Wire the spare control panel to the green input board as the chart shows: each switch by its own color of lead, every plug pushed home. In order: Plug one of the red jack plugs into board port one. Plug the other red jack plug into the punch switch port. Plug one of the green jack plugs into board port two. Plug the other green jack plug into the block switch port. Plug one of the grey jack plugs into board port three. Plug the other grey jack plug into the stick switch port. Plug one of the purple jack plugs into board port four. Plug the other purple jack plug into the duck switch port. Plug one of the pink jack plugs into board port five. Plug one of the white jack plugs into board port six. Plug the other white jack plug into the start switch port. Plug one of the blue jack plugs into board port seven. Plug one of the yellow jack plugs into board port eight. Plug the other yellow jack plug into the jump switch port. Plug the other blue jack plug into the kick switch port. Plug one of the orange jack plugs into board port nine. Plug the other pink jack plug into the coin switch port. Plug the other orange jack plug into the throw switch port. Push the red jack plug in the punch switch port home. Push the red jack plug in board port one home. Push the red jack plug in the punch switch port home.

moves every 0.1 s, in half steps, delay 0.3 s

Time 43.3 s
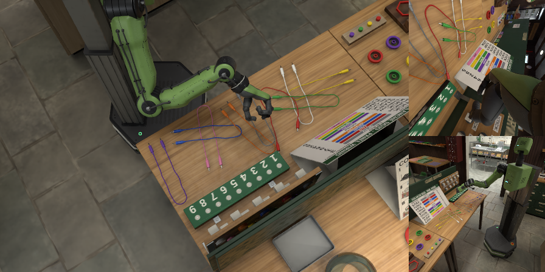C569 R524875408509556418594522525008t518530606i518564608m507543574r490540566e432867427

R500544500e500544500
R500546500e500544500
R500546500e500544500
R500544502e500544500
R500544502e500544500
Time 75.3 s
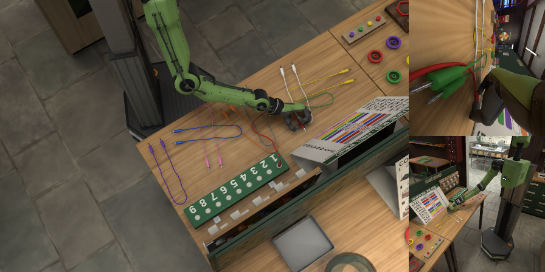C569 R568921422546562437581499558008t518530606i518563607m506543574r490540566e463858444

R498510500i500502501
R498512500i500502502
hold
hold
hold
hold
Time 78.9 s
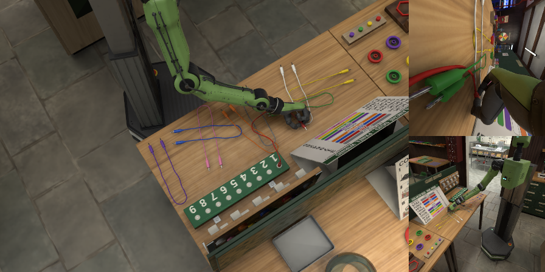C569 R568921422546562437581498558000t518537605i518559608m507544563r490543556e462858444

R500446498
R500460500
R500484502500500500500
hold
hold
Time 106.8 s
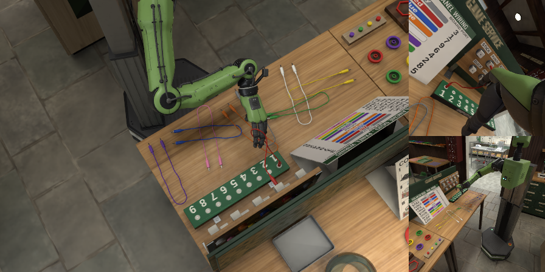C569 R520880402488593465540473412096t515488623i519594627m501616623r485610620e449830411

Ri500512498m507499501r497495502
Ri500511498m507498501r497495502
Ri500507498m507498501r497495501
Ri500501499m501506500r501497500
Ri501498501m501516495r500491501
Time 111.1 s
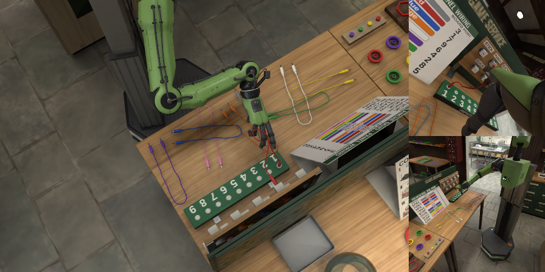C569 R521881402488593466540474412096t515488623i527643597m504606625r489544613e449831412

Rm499484498r501491489
Rm500485497r501493489
Rm501487498r501496491
Rm501489498r500498493
Rm500489498r500500495
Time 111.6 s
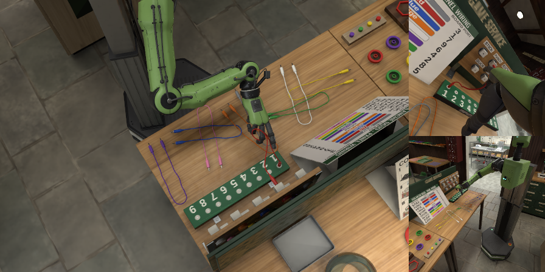C569 R521881402488593466540474412096t515488623i527643597m503578625r492525594e449831412

Rm500489498r500500495
Rm501490498r500501495
Rm501490497r500501495
Rm501489496r500501496
Rm500490496r500501496
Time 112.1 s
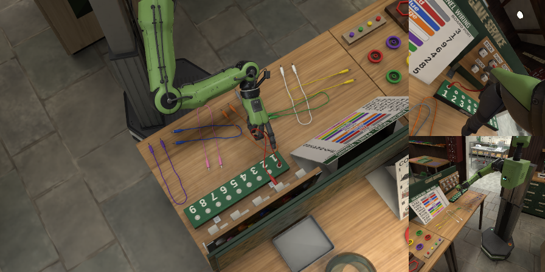C569 R521881402488593466540474412096t515488623i527643597m504559621r492523583e449831412

Rr500501496
Rr500501496
Rr499502496
R498500502r499502496
R493508518504498500500r500502496
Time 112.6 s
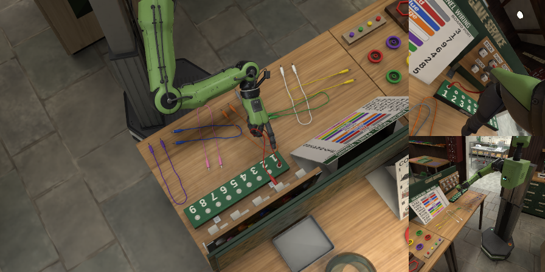C569 R521881402488593466540474412091t515488623i527643597m504545617r492525576e449831412

R486518537510498501500r500502496
R481522545512500501500r500502496
R481522547512500501500r500502496
R483524547514498501500r500503497
R485522545514498501500r499503497
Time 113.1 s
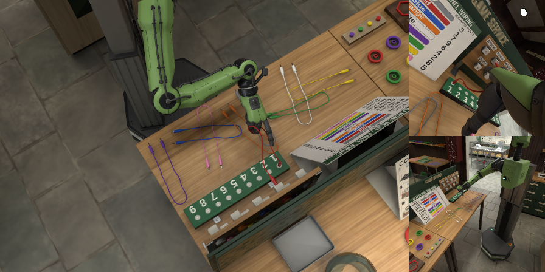C569 R519884409488595472541479411091t515488623i527643597m504545616r491528568e447834414

R490514529r499503497
Rr499503497
R500502504r500503497
R500500502r500503497
Rr500503497
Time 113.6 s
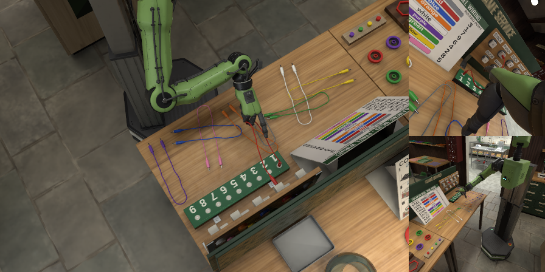C569 R516888417487597480542486410091t515488623i527643597m504545616r490533562e444839418

hold
R498502504502500500500
R497504508
R497504510502500502500
R497504510502500502500
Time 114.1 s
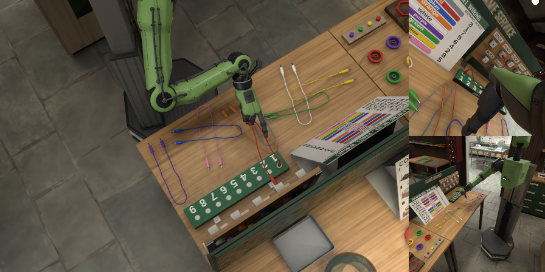C569 R516888418487597480542487410091t515488623i527643597m504545616r490537559e444839418

R497504510502500500500
R497504510502500500500
R497506510502500500500
R497506510504500500500
R497504510
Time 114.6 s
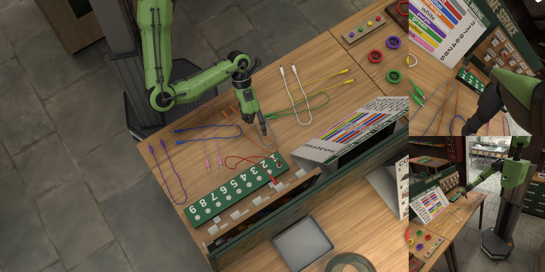C569 R515890420487598482542489410091t515488623i527643597m504545616r490537558e443841419

R497504510502500500500
R497504510502500502500
R497504510502500502500
R497504510504500500500
R497506510
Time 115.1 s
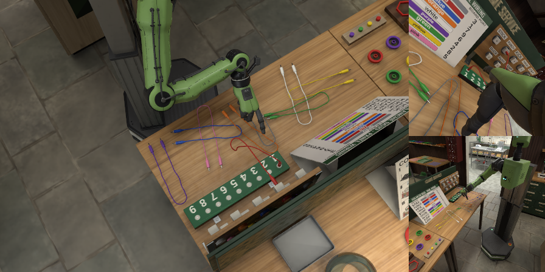C569 R514891423486598485542492410091t515488623i527643597m504545616r490537558e442842421

R497506510504498500500
R497504510
R497504510502500502500
R497504510502500502500
R497506510504500500500
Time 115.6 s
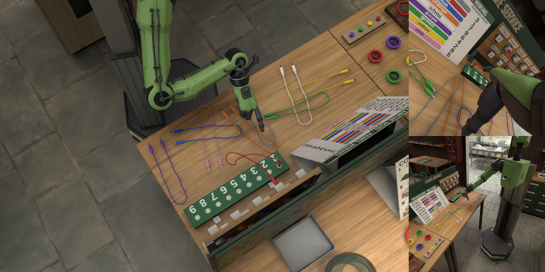C569 R513892426487598488542494410091t515488623i527643597m504545616r490537558e441843422

R495506510
R497504510502500500500
R497504510502500502500
R497504510502500502500
R497506510502500500500
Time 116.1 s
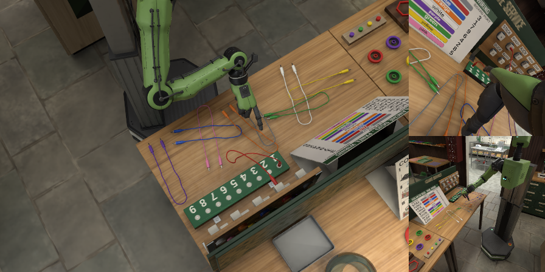C569 R512894428486599490542497410091t515488623i527643597m504545616r490537558e440845424

R497506510504500500500
R497504510
R497504510502500500500
R497504510502500500500
R497506510502500502500
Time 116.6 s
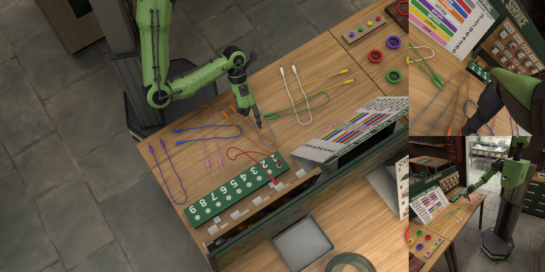C569 R511895431486599493543500409091t515488623i527643597m504545616r490537558e439847426

R497506510502500502500
R497504510504500500500
R497504510
R497504510504500500500
R497504510
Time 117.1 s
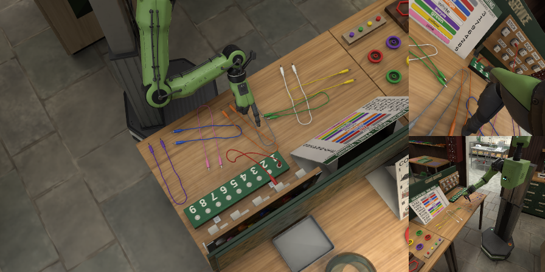C569 R510896434485599496543503410091t515488623i527643597m504545616r490537558e439848428

R497504510502500502500
R497506510502500502500
R497506510504500500500
R497506510
R497504510502500500500
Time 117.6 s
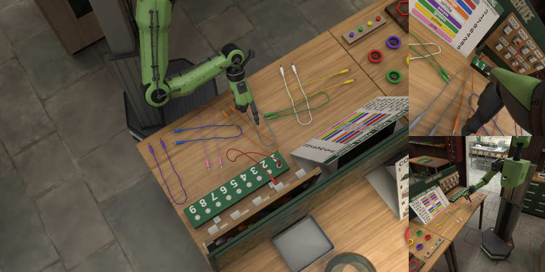C569 R509897436485599498543505410091t515488623i527643597m504545616r490537558e438849429

R497504510502500502500
R497504510502500502500
R497506510504498500500
R497506510
R497504508502500500500
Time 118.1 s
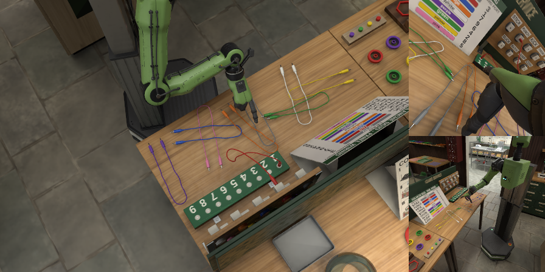C569 R509899439484599501543508410091t515488623i527643597m504545616r490537558e437850431

hold
hold
hold
Ri499498503m500499499
Ri495488512m501496491r500501501
Ri491480518m501494476r500501503
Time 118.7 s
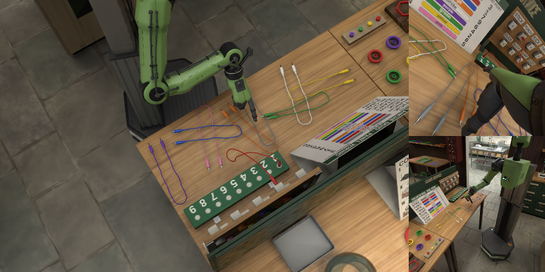C569 R508900441484599503543509410091t515488623i527643597m504545616r490537558e436851432

Ri491473520m501498467r500502506
Ri494475515m500502473r500502506
Ri497482509
hold
Rm500502497
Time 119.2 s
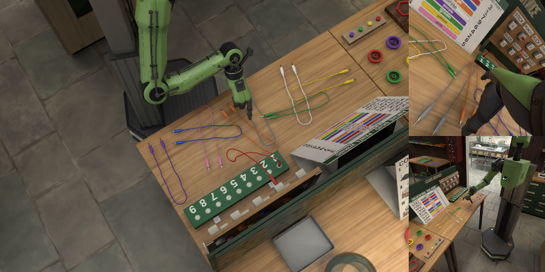C569 R508900441484599503543509410076t515488623i517619618m506540585r490539563e436851432

hold
B502500506
B506500519
B512500536
R506500502 B517501550
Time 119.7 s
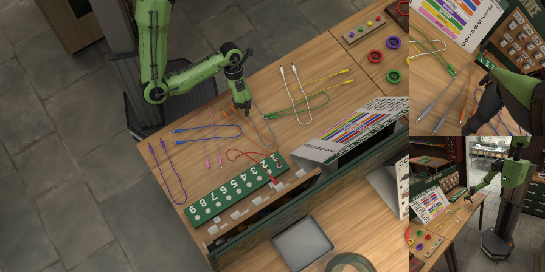C569 R508900441484599503543509410071t515488623i515605624m506543575r490540566e436851432

B520501561
B522501568
B523502570
R498498502 B522501567
B519501558
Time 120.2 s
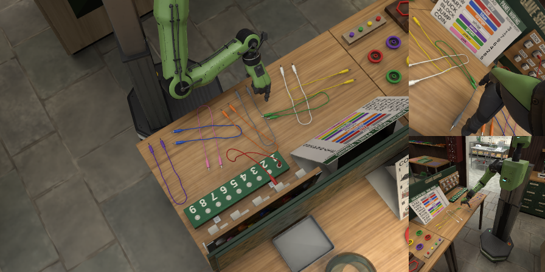C569 R528900458484599500557509419071t515488623i515605624m506543574r490540566e455851436

B516501547
R498500500500500500500 B512501534
R498500498 B506500517
hold
R496498496
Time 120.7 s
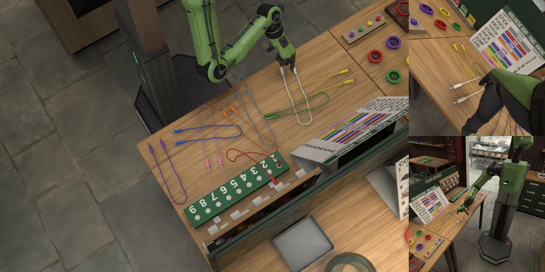C569 R550900485484599496574509433071t515488623i515605624m506543574r490540566e484851449

hold
hold
hold
R500498500
R498488500e500488500
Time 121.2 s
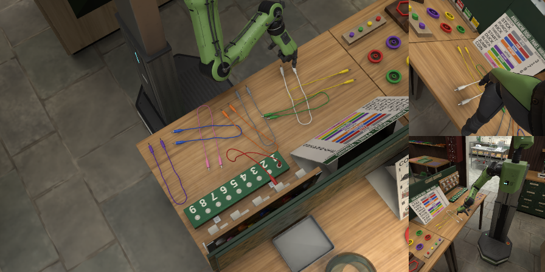C569 R551900487484599496575509434071t515488623i515605624m506543574r490540566e488851451

R498476500e500476500
R500472500e500470500
R502482500e500480500
hold
hold
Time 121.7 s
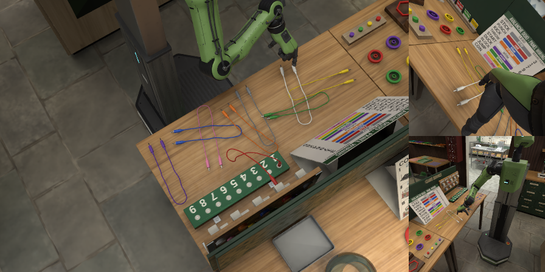C569 R551896487484599496575509434071t515488623i515605624m506543574r490540566e488849451

hold
hold
R491514454488510503500t500509501i500497501
R486532409476522508500t500516501i500489502
R485540387471526510500t500515497i500489501
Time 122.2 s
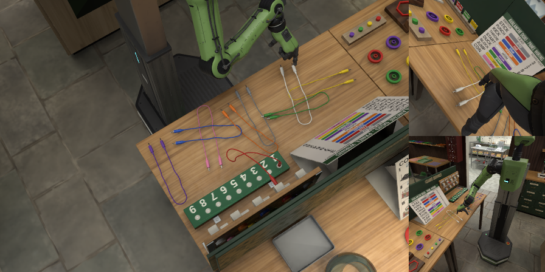C569 R551895487484599496575509434071t515488623i515605624m506543574r490540566e488846451

R487538385469528512500t500512491i500487496
R485538385469528514500t501513484i500489491
R485536389469528512500t501510486i501487483
R485532391473528510500t501512492i501489487
R485528395474526506500t500510497i501490492
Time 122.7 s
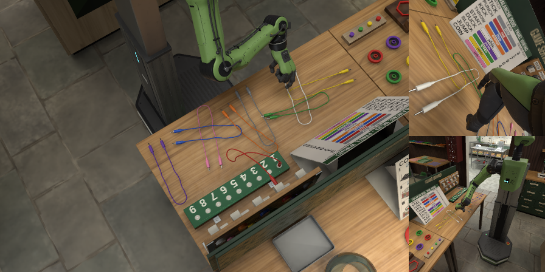C569 R547903462473594479559499419042t516509618i515588623m506543574r490540566e489842446

R488522411480520501500t501512499i501491498
R490514431486514499500i501489500
R494504462492508499500i500495500
R497498488t500501500i500498500
Rt499497499i501494498m500500499r500500499
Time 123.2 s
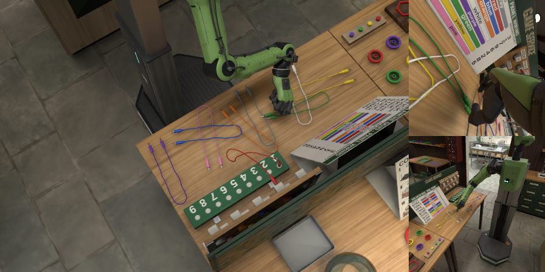C569 R542911435461586467540483410015t517527607i517570608m506543574r490540566e492840444

R500498500t499497500i500498500m501500500r500500501
Rt500501499i500497499r500500501
Rt501510497i501492497m500500498r500501498
Rt500501500i500499500m499500500r499500500
Rt500499501i499503501r500500501
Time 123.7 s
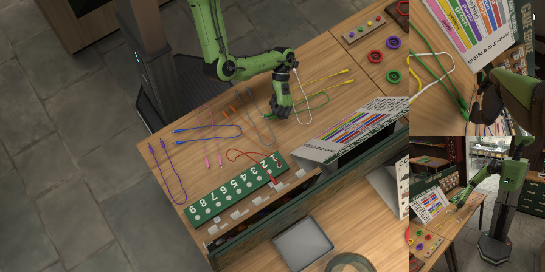C569 R542912432461585465538481410011t517527606i518563607m506543574r490540566e492839443

R500500500498502504500i499505502
R502506498497510522500
R504512496497518540500
R504516498501522548500
R504518498507520548500
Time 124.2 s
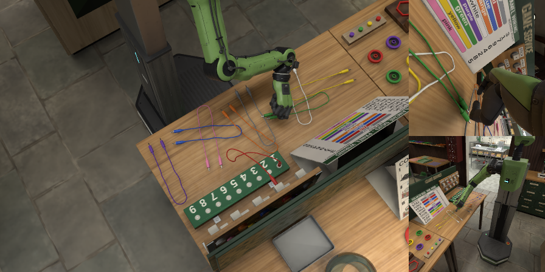C569 R541912432458584465538481409008t517530606i518563608m506543574r490540566e492839444

R500520500513518545500
R498520500514516537500
R498524500511510519500
R498528500508504503500
R498526500
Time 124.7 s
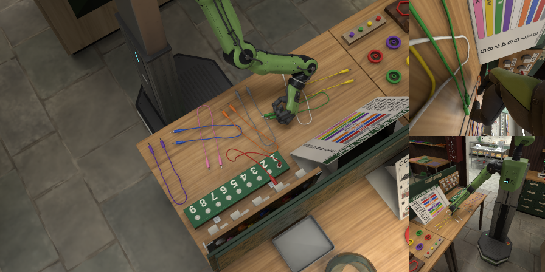C569 R541916432422559481525501403008t517530606i518564608m506543574r490540566e508846460

R498520500504500496500
hold
R500504500
Rt501499501
Rt502499501
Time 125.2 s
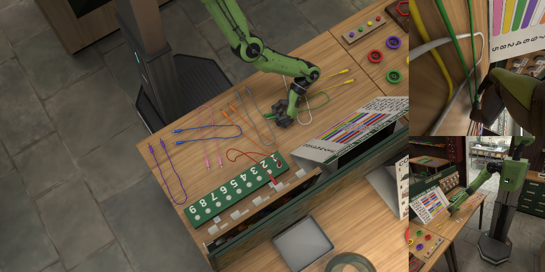C569 R540921432419557487521507402008t516530606i518564608m506543574r490540566e515846466

hold
R500504500
Rt502499501
Rt503499502
hold
R502500500
R504498500
R504498500
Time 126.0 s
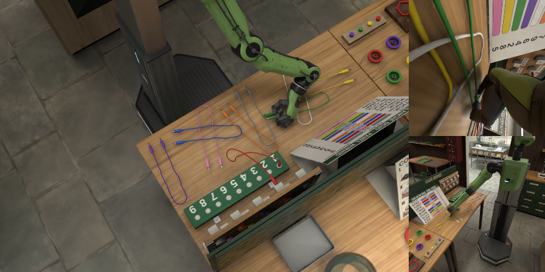C569 R541921432419558487521507402008t516530606i518564608m506543574r490540566e515846466

R504502502t504500500
R502504502
R502506502502500498500
hold
hold
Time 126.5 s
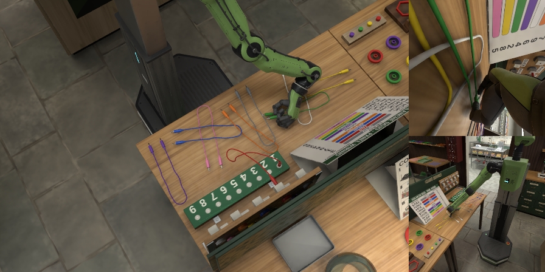C569 R541921432419558487521508403009t517529607i518564608m506543574r490540566e516846467

R500506500500500500500t504501500
Rt502505499i500496500
Rt501506499i500495500
Ri501495500
R500508502t501503500i501494500
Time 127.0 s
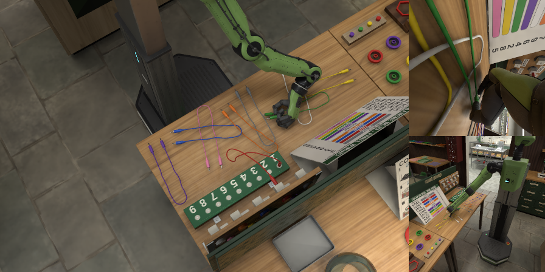C569 R541921432420558488521508403009t517530607i518564608m506543574r490540566e516846467

hold
Rt501502500i501494499
Ri501494499
Rt501502500i501494499
Rt501503500i501494500
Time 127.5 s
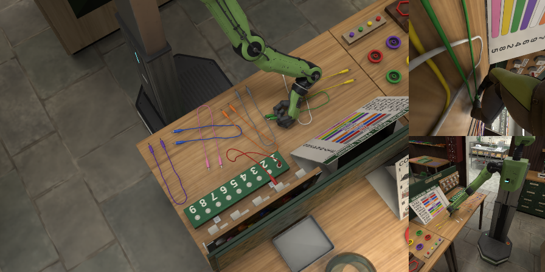C569 R542921431420558488521508402003t517534607i518561609m506543574r490540566e517846467

Rt501501500
Rt501500499i501497498
Rt501505497i501493496m500501498r500500498
Rt502509495i502490494m501500497r500500497
Ri502490495m501500497r500500497
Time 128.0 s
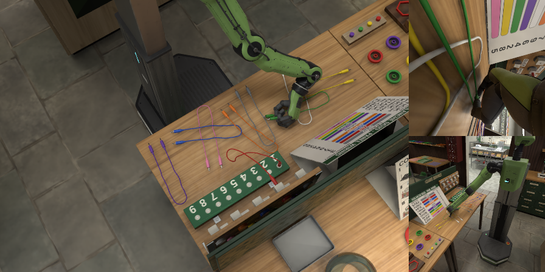C569 R542921431420558488521508402001t516535607i518559609m506543574r490540566e517846467

Rm500500497r500500497
Rm500500497r500500497
Rm500500497r500500497
Rm500500497r500500497
R498506504
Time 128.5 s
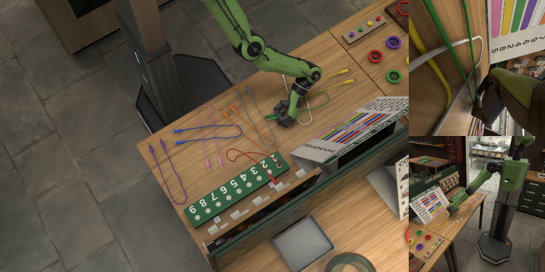C569 R542921431420558488521508402000t516536606i518558608m506543569r490540562e516846467

Rm500500497r500501497
hold
R498504504
R498502504m500501499r500501499
hold
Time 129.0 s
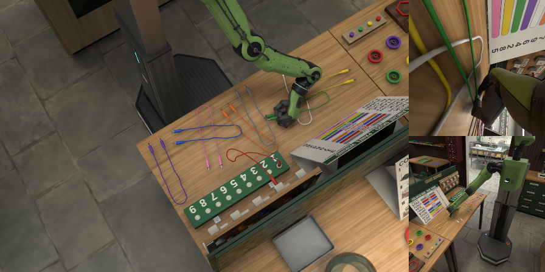C569 R542921432420558488521508402000t516536606i518558608m507543565r490541558e516846467

R498498502500500502500
R498492502498500502500
R498484502496498502500
R498478500496498502500t501506497i501493497m500501499r499501499
R498478500496500502500t501503498i501495498
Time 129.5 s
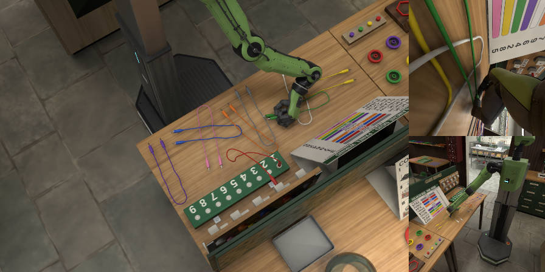C569 R542921432419558487521508402000t517536606i519558608m507544563r490542556e516846467

R500486498
R500494498m500500501r500500501
R500498500500500502500
hold
hold
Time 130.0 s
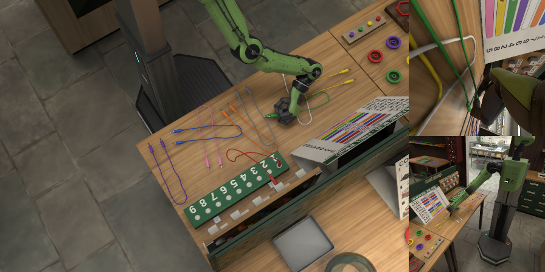C569 R542917432419556485521505402001t518535606i519557608m507545562r489543555e514846464

hold
hold
hold
R500500498
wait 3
R519504477499496492500
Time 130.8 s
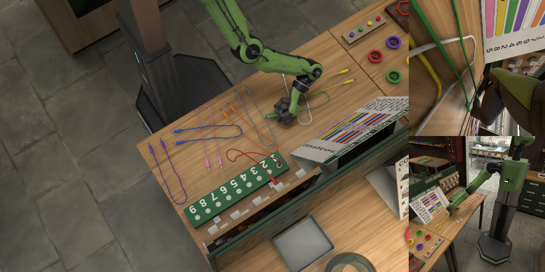C569 R542917432418556485521506402001t518535606i519557608m506545563r489543556e514846464

R535510454501492484500
R537510450501490482500t500505498
R528510462501492486500t500506497i500495497
R515514479503496492500t501507497i501494497
R506518496504498496500t501504498i501496498m500500499
R500516502504500496500
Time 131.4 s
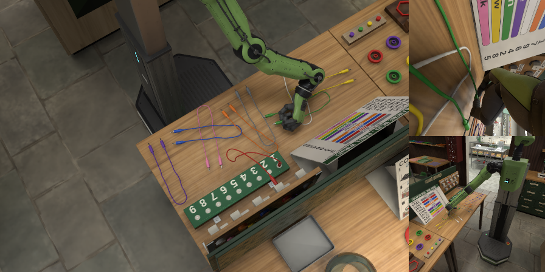C569 R548919423425563482527504404001t518535606i519557608m506545563r489543556e517843462

R500512502
R498510500t501505498m500500501
Rt501506498i501495498
Rt501507497i501494497m500499500
R500508502t501508496i501493497m500500499r500500499
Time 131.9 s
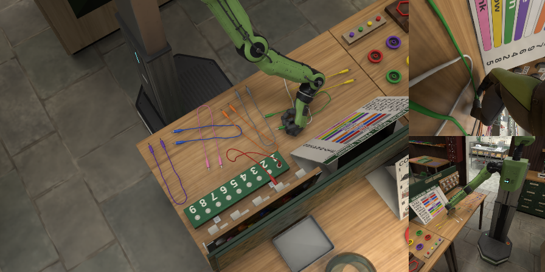C569 R549922421427567483528505404002t517534606i519557607m507545563r489543556e519843464

R502502498t501509496
hold
hold
hold
R500500500
hold
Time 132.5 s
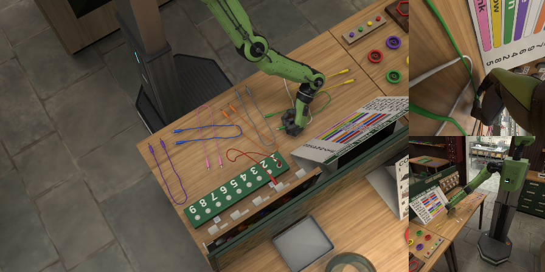C569 R549922421428567483528505404002t517534606i519557607m507545563r489543556e519843464

hold
hold
R500500500
hold
hold
hold
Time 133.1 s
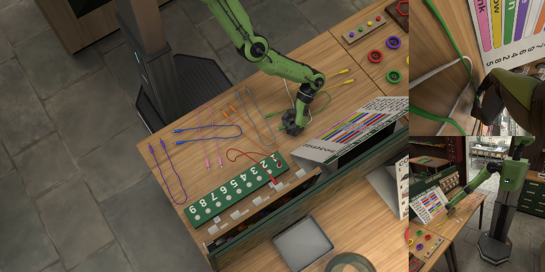C569 R550922421428567483528505404001t517534606i518557608m507545563r489543555e519843464

hold
Rt501505498i501496498
Rt500501500i500499500
Rt500499500i500501500
Rt500497501i500503500
Rt500496500i499504500
Rt500496500i499505500
Rt500498499
Ri499503500
R498500500
R494500502498500500500
